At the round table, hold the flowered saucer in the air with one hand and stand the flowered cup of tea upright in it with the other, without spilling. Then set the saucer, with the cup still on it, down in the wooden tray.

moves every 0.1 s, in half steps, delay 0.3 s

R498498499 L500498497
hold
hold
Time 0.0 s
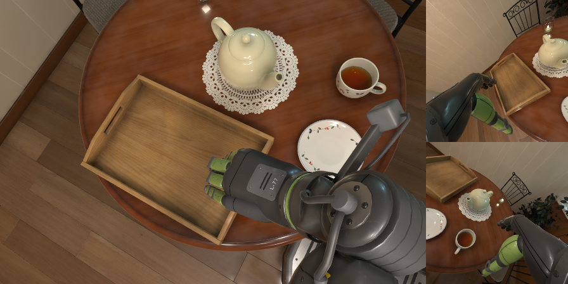C572 R580622350499600500413499548096t515488623i521606624m504606625r487607622l472604602e669594312 L502613271501600500588500452096t515512623i521394624m504394625r487393622l472396602e489576189

R500498497 L498500499
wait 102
R495500496 L509500502498510499500m500501500r500501500
R491506495500502500500 L523504507498522496500t500499500m500501500r500503500l500502501
R485512493502506501500 L542510512494538492500t500493502i500504501m500502500
R479518490502508501500 L558514515491554489500t500496501m500505500r500504500l500503501
R472524487502510501500 L572520514489568488500t500496501m500501500l500502501
R468530486502512501500 L579524509486578488500t500490501i500504501m500502500r500505500l500503502
R465534483502512501500 L578526498483582489500t500498500i500503500m500504500r500503500
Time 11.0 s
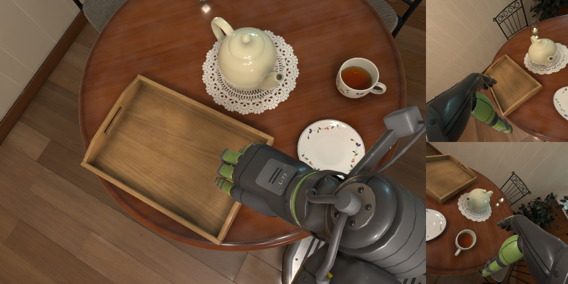C572 R578624349499600501414499550096t515488623i521606624m504606625r487607622l472604602e669594313 L508614272503600498578496438096t515510624i521395625m504395625r488396622l472397603e489578190

R463534485502512501500 L574526487484582491500t500493501i500505501m500503500r500505500l500504502e495534527
R463534485502514501500 L566526477482584493500t500501499i500503499m500504500l500502501e498532527
R463534482503514503500 L556528468481584497500t500497500i500501500m500501500r500504500l500503501
R463534482503512503500 L545530462482584500500t500485501i500507501m500505500r500503500l500503501
R465534483502512501500 L532530459483582501500t500497500i500504500m500505500r500505500l500501501
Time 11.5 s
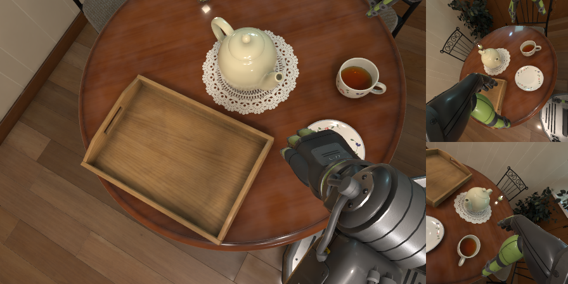C572 R569633346498600502420498559096t515488623i521606624m504606625r487607622l472604602e664593317 L528621272505598480517479404086t515502625i521402626m504400625r488402622l472402605e487588197

R463534485502514501500 L521530460483582504500t500500499i500503499m500505500l500503502
R463534485502514501500 L509532461485584508500t500504499i500500499m500505500r500505500l501505502
R465534483502514501500 L500532466487584510500t500500499i500503500m500505500r500504500l501502501e506516518
R463534482502512501500 L492534472489584509500t500497500i500505500m500505500r500505500l500505501e505500510
R462534483502512501500 L487534478492584512500t500497500i500505500m500505500r500504500e506492508
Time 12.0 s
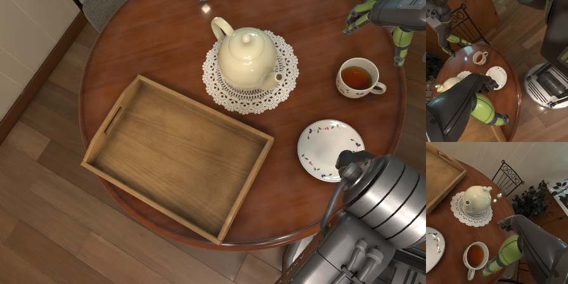C572 R559643342497600504428495569096t515488623i521606624m504606625r487607622l472604602e655598327 L539629262481593469446464424072t515495625i521409626m504406625r488408622l472405607e487597204

R463534485503514500500 L480534486494584513500t500496500i500504500m500505500r500505500l500505500e506490508
R465534483504514501500 L477536496494584513500t500496500i500505500m500505500r500504500l500503500e506490508
R465534483503512503500 L475538505497584513500t500496500i500505500m500505500r500505500l500505500e508490509
R466534482502512501500 L477540515500584513500t500496500i500505500m500505500r500504500e507504514
R470532483502512501500 L482540524501584511500t500496500i500505500m500505500r500505500l500505500e506518518
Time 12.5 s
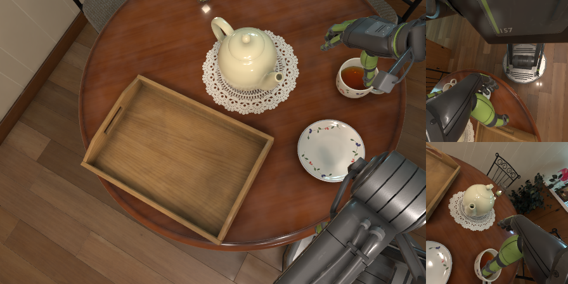C572 R549653339496600505437494578096t515488623i521606624m504606625r487607622l472604602e639619339 L535638257452587488414451488064t515493625i521414625m504414625r488415621l473414609e488598207

R475532484502508501500 L489542532504584508500t500496500i500505500m500505500r500504500e506528521
R480534486502506501500 L493544539506586508500t500496500i500505500m500505500r500505500l500505500e504530517
R488534487 L502544541506586508500t500496500i500505500m500505500r500504500e507528519
R493532486500502500500 L511546543506586508500t500496500i500505500m500505500r500505500l500505500e508506515
R498530487 L519548545506584505500t500496500i500505500m500505500r500504500l500504500e508498512
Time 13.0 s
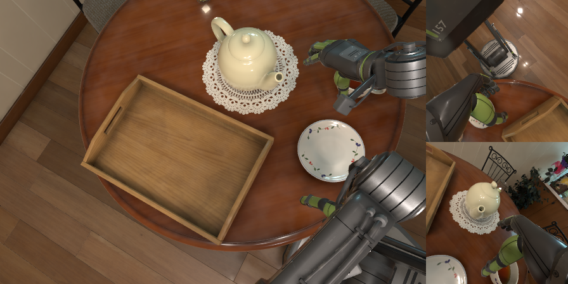C572 R540663335495600507446492584096t515488623i521606624m504606625r487607622l472604602e624636341 L529650264450581530436442551050t515487625i521422625m504422625r488422622l473420609e490601211

R500528487 L526548543506584502500t500495500i500505500m500505500r500505500l500505500e507514514
R501524490 L529544537504576501500t500495500
R499518492 L528540529504564501500t500495500i500503500m500503500l500503500
R499514492 L523528519503546500500t500495500r500501500e504540511
R500506494e500504497 L515516510501530498500t500493498i500504499m500502499e500542506
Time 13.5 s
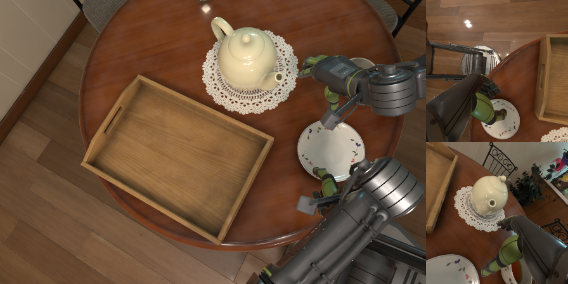C572 R538672332495600507448492585096t515488623i521606624m504606625r487607622l472604602e621641339 L534663278485576563494435576036t515481625i521430625m504430625r488429622l472427609e492605215

R500502497 L507508504t500499500i500501500m499500500e502528504
L501500498502504501500t499500500i500499500
Lm500499501
hold
hold
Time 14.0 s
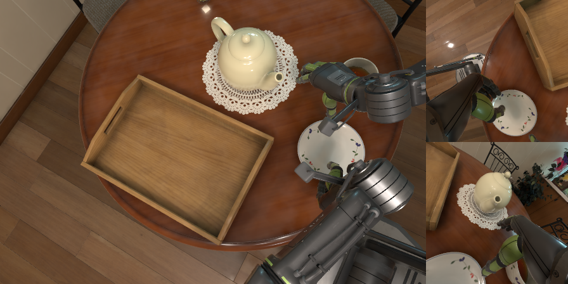C572 R538676331495600507448491585096t515488623i521606624m504606625r487607622l472604602e622643338 L540671283510575566522434572024t516473624i521434625m504433625r488432622l472430609e492614217

hold
R501494496
L501496496
hold
hold
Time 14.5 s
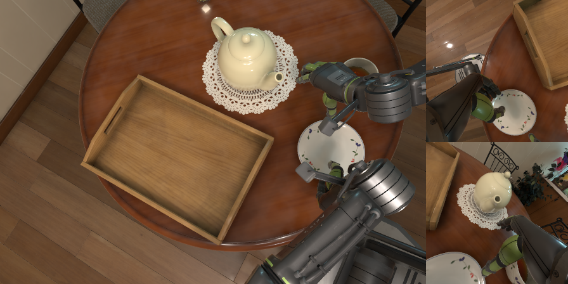C572 R538676331495600507448492585096t515488623i521606624m504606625r487607622l472604602e622643338 L540670283510574566523433571027t515474624i521432625m504432626r488432622l472430609e492614217

hold
hold
hold
hold
hold
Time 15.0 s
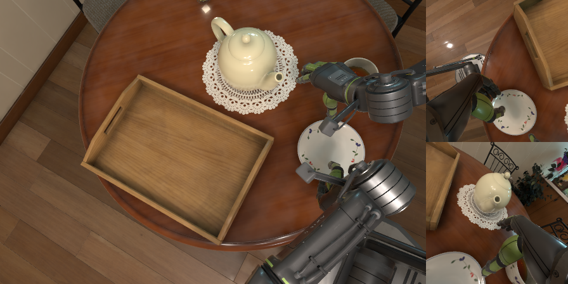C572 R538675331495600507448491585096t515488623i521606624m504606625r487607622l472604602e622643338 L540670283510574566523433571027t515474624i521432625m504432626r488432622l472430609e492614217

hold
hold
hold
R503506497 L503500497
R508516496 L504500498501500498500t500499500m500501500r500501500
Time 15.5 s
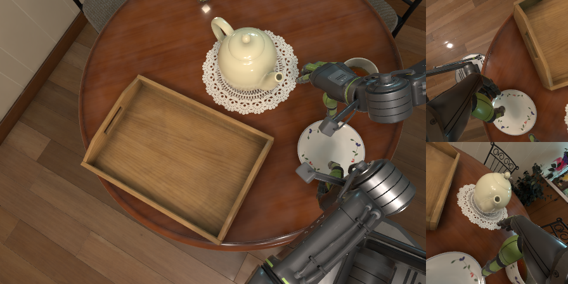C572 R538675331495600507448491585096t515488623i521606624m504606625r487607622l472604602e622643338 L540670283510574566523433571027t515474624i521432625m504432626r488432622l472430609e492614217

R511528496 L507500498503500500500
R513534498 L508500496506500500500
R508528499 L510502498506500500500i500501500
R504520501 L510502498506500500500i501500500l500501500
R502514501 L510502498506500500500i500501500
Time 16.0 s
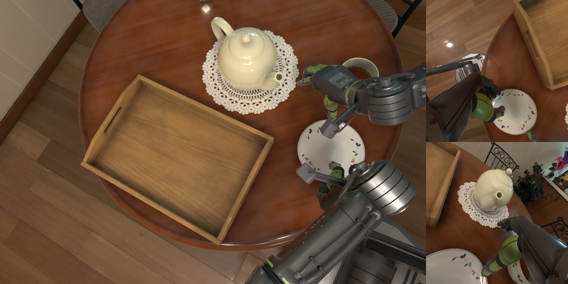C572 R539678331495600507448491585096t515488623i521606624m504606625r487607622l472604602e624643338 L541670283510574567523433571026t515474624i521432625m504432626r488432622l472430609e492614217

R502514501 L508502499506500500500
R502512501 L507500498
L505500497
R501502498
Rt501499500
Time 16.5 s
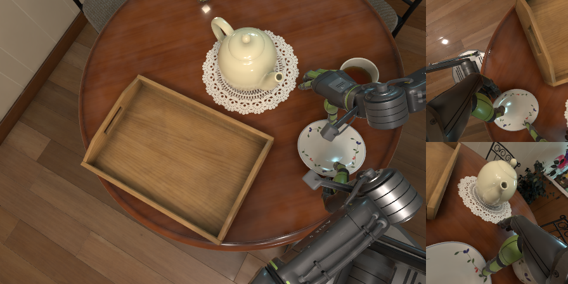C572 R541685331495600507448492585096t514488623i521606624m504606625r487607622l472604602e626643337 L543671283510570571522429567025t515473624i521433625m504433626r488433621l472431609e492616217

hold
Rt502499500
hold
hold
hold
